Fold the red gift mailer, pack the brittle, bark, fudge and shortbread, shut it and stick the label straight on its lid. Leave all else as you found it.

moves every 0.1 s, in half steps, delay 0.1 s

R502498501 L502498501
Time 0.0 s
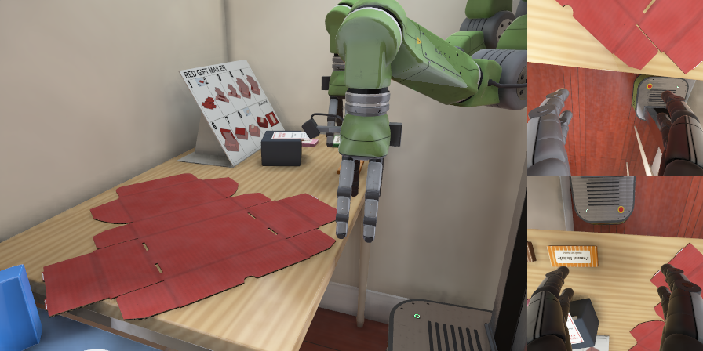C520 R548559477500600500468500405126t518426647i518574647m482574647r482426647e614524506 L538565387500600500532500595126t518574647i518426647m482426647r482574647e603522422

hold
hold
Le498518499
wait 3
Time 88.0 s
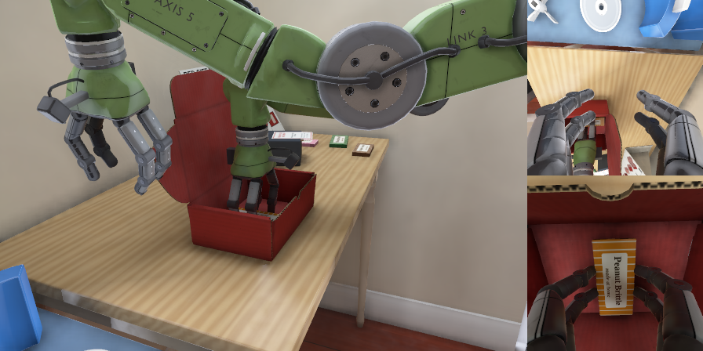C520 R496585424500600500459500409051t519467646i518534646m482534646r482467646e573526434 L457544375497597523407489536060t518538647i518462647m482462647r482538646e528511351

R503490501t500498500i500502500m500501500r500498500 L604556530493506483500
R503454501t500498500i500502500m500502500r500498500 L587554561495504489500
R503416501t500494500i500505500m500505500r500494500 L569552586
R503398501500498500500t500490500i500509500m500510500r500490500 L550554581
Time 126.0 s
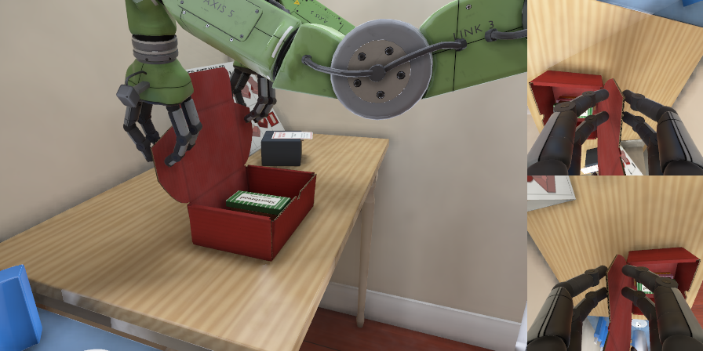C520 R491543466476597491584516449019t518483647i518518646m482517647r482483647e572517448 L462543400491597524405484527017t518516646i518483647m482483647r482517647e535510358

R527498478497566497500t500505500i500495500m500495500r500505500 L537498495501432497500t500495500i500505500m500505500r500495500
R532500469491584495500t500501500i500495500m500495500r500505500 L545498498505416491500t500500499i500505500m500501500r500495500
R530502463484594498500t500500499i500495500m500500499r500505500 L546500502510408487500t500500499i500505500r500495500
R525504461477596503500i500495500m500500499r500505500e509512492 L543504510518404486500i500505500r500495500e537504489
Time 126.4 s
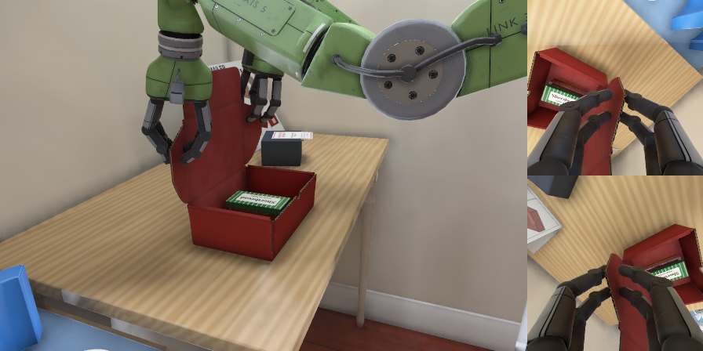C520 R496543462476597500550513414010t518486648i518512647m482513647r482489647e577520444 L469543399483597517403487479009t518514648i518489647m482487647r482511647e543510356

R519506462474592511500i500495500r500505500 L541506515526406489500t500497499i500505500r500495500
R516508461475588519500i500495500r500504500 L539508516530412494500t500489496i500510495m500513495r500490495
R515510463476578525500t500511496i500490495m500489496r500510495 L539510514535422500500t500479491i500523486m500527486r500477486
R516514467478564531500t500521491i500477486m500475487r500525485 L535514511539436505500t500471485i500532476m500536477r500465474
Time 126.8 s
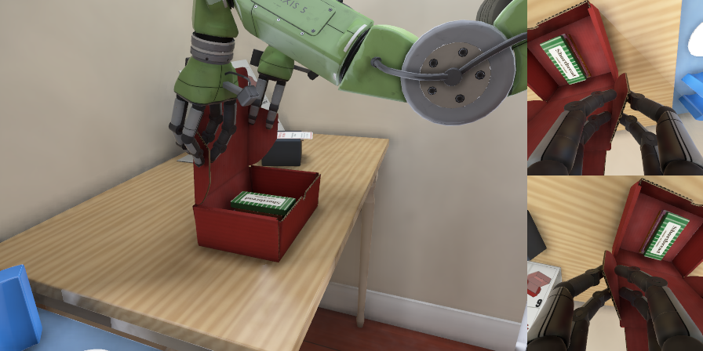C520 R500544455471596502491500400008t518483647i518507647m482513646r482493647e583527441 L476544401479596520433500426007t518517648i518494647m482487647r482506647e553511352

R525522472490538537500t500527485i500468476m500464477r500537473 L538522503536462517500r500463472
R535532474505514543500r500537473 L543532493529486533500t500476486m500531479
R539540479516500548500t500523487i500469477m500468479 L542540487523500544500t500477487i500531477m500530480r500465475
R536544483519494546500t500522488r500534476 L538546486518508549500
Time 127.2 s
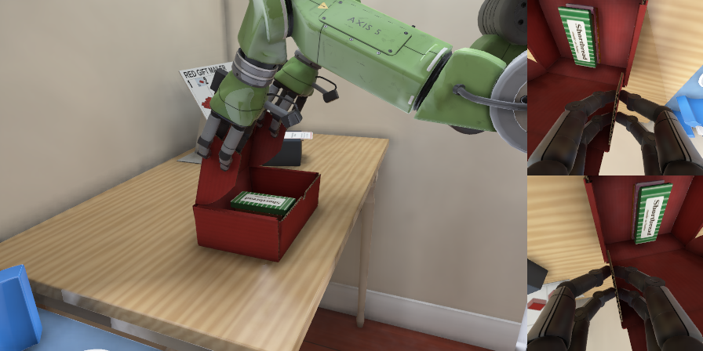C520 R505548449446584510456482412000t518490645i518502644m482507644r482495645e603537437 L484547402457584534465519408000t518510645i518498644m482494644r482506646e572517340

R531544487522490541500 L529548488513510547500
R524542490522486536500 L522546491508512540500
R513532495516488523500 L513534495505510526500
R503516497e526488506 Le516538487
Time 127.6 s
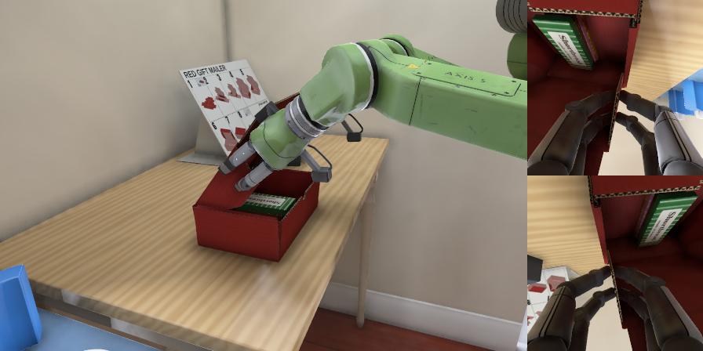C520 R511554446425563518465484408000t518489645i518502644m482507644r482495645e635534439 L490553399436563544455516412000t518510645i518498644m482494644r482506645e592519324

Re506492500
R497506499 L497510503
hold
Rt500519490i500471479m500471482r500532479
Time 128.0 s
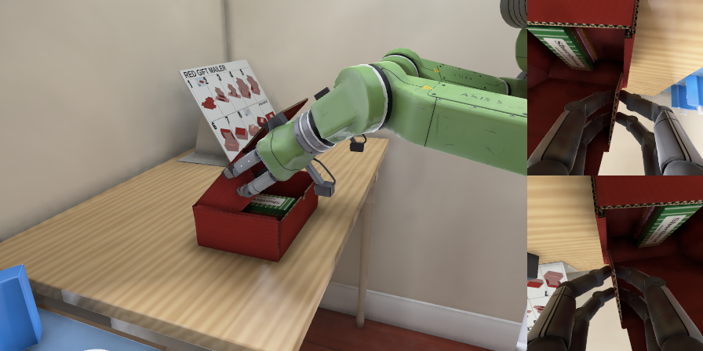C520 R512556446419556518469486406000t518490645i518503644m482507644r482494645e639531440 L491555398432557547452514413000t518510645i518497644m482494644r482506645e594523322

Rt500509496i500485492m500486493r500516492
Rt500499500i500500501m500500501r500501500 Lt500478488i500532476m500530481
Ri500501500m500501500r500499500
Rt500499500i500501500m500502500r500499500
Rt500499499i500502499m500502499r500499499
Rt500497500i500503500m500504500r500498500
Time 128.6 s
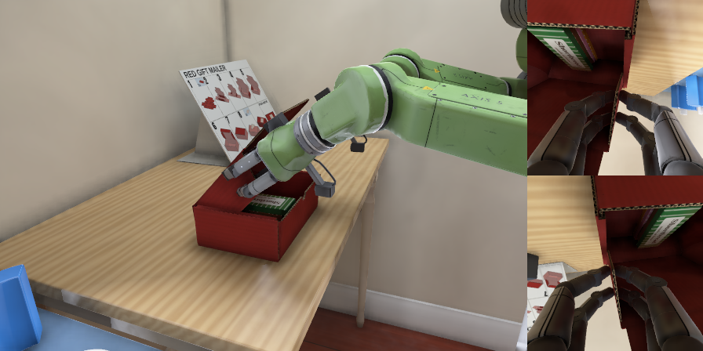C520 R513556446420557518469486406002t518487645i518505645m482509645r482491646e639531440 L491555398432556547452514413000t518510645i518497644m482494644r482506645e594523322

Rt500492500i500513500m500507501r500490500
Rt500492501i500512501m500508502r500488500
Rt500495501i500510501r500491500
Rt500500501i500505501m500504501r500496501
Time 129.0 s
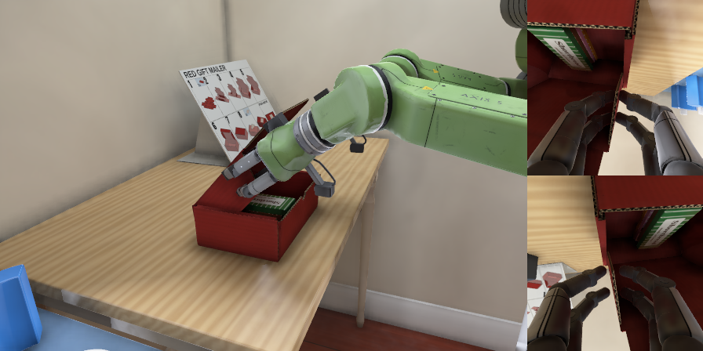C520 R512557446420557518469487406019t518480646i518515645m482516646r482482646e638531440 L491555398432556547452514414000t518510645i518497644m482494644r482506645e594523322

Rr500500501
Li500533475
hold
Rm500501500
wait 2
R498502501 Li500533474m500529482
R496504502
hold
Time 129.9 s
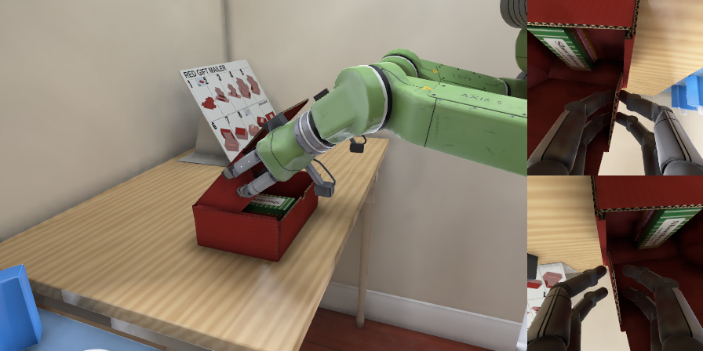C520 R512557446420557518470487406021t518481646i518518646m482519646r482481647e638531440 L491555398432556547452514414000t518510645i518497644m482494644r482506645e594523322

hold
R504496500t500499500i500502500m500502500r500499500
R512490497t500493500i500508500m500507500r500493500
R524482494t500488500i500513500m500513500r500487500
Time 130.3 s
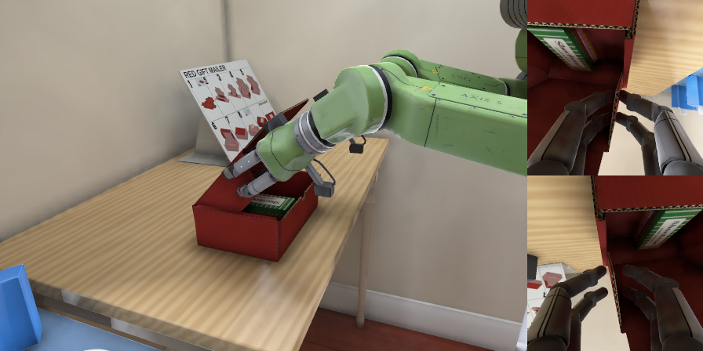C520 R512557446420557518470487406022t518481646i518518646m482519646r482481647e638531440 L491555398432556547452514414000t518510645i518497644m482494644r482506645e594523322

R535476491502500499500t500488500i500513500m500512500r500487500
R549468483519500499500e529468568
R558464473539498499500r500496500e502466623 Le499510503
R548466471554498499500e447482637 Le497516503
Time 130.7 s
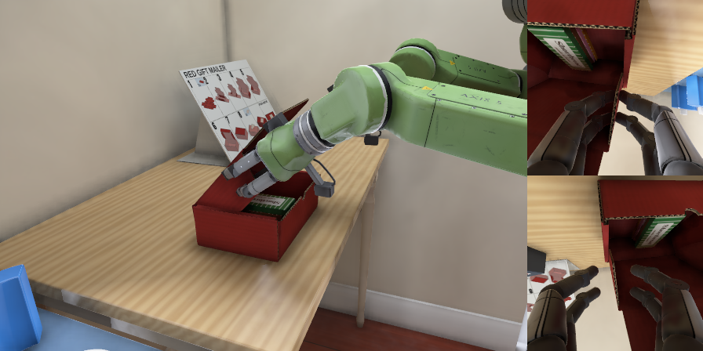C520 R519552444420557519469489405045t518469647i518530646m482530646r482469647e644527448 L491555398432556547452514414000t518510645i518497644m482494644r482506645e594522322

R532474473564500501500
R524478470571500503500
R527480462576500500500
R527478460582498498500
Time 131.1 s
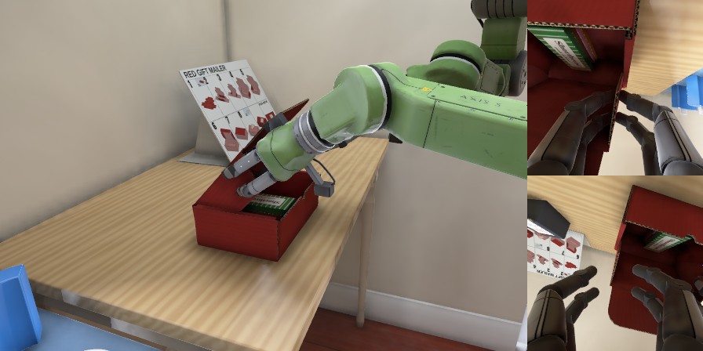C520 R529545438420542542471534410050t518467647i518533646m482533646r482467647e628526471 L491555399432556547452514413000t518510645i518497644m482494644r482506645e594524322

R517474463584492493500
R502470469580484484500
R479464476573474473500 Lt501479488i500534473m499529483r500465475
R458460483567468463500
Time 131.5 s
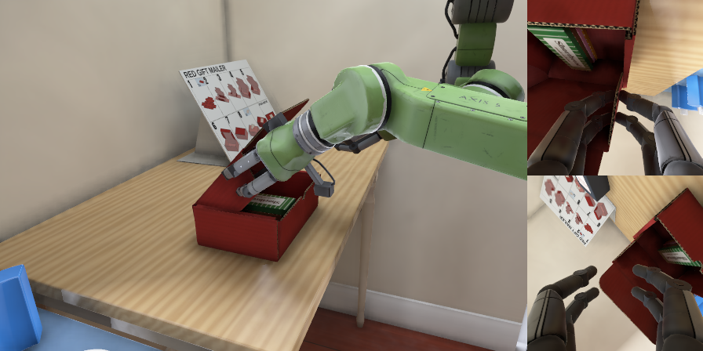C520 R533538430417517554480580444050t518467647i518533646m482533646r482467647e613530468 L491555399432556547452514414000t518510645i518497644m482494644r482506645e594524322

R444460487561464455500
R438472487547466452500
R438498487521476456500
R450516489501488467500
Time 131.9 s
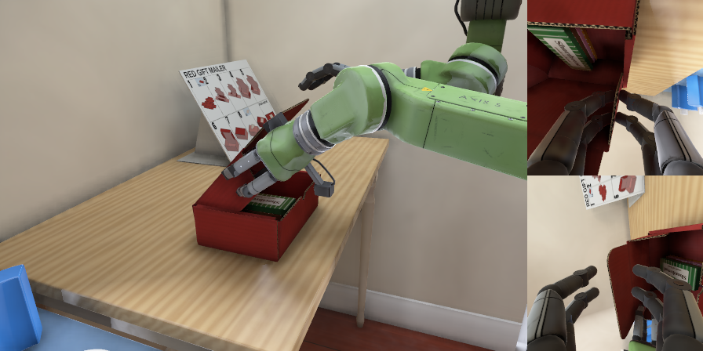C520 R522531427412524541518597484050t518467647i518533646m482533646r482467647e619529465 L491555399432556547452514414000t519510645i518497644m482494645r482506645e594524322

R471512493495494483500
hold
hold
R500502500
